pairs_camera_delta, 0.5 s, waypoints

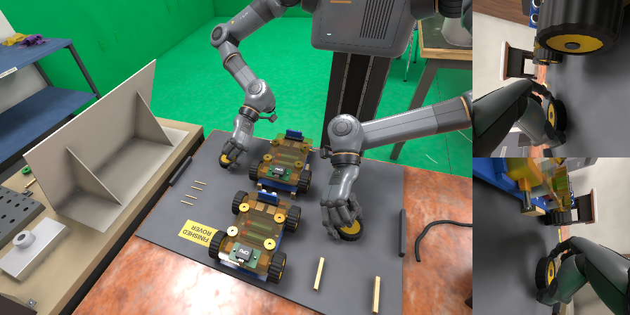R -24 2 819, -56 65 52, 0 62 -78, 41, tips 17 6 124, 27 83 125, 6 44 74, -13 40 67. L 264 158 609, 45 89 10, 76 -44 48, 42, tips 17 -7 124, 27 -87 125, 6 -44 75, -13 -41 66. Camera 595, -12 -71 -69

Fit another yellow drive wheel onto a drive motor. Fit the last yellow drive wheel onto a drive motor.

R: position x=+0 y=-1 z=+0 grip=-17 thumb thumb_x=+1 thumb_y=+19 thumb_z=-1 index index_x=-2 index_y=-19 index_z=-2 middle middle_x=+0 middle_y=+0 middle_z=-3 ring ring_x=+0 ring_y=+0 ring_z=-3 | L: position x=+0 y=+0 z=+0 grip=-6 thumb thumb_x=+0 thumb_y=-7 thumb_z=+0 index index_x=-1 index_y=+9 index_z=+0 middle middle_x=+0 middle_y=+0 middle_z=-1 ring ring_x=+0 ring_y=+0 ring_z=-1
